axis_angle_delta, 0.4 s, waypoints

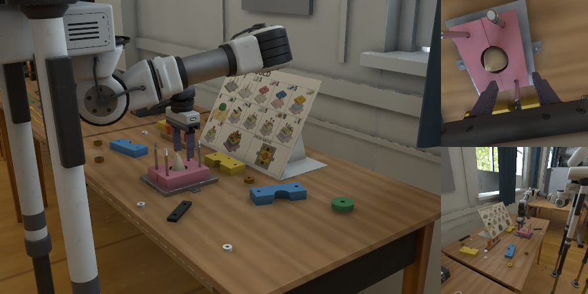R 565 251 76, 0 1 -100, -1 100 1, 60. Base. Camera -112 -931 564, 53 78 -33, 82 -57 -2

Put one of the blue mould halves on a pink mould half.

position: 0.5 -1.3 7.5; rotation: 0.08 -0.09 -0.99 0.5
base: 0.0 0.0 0.0
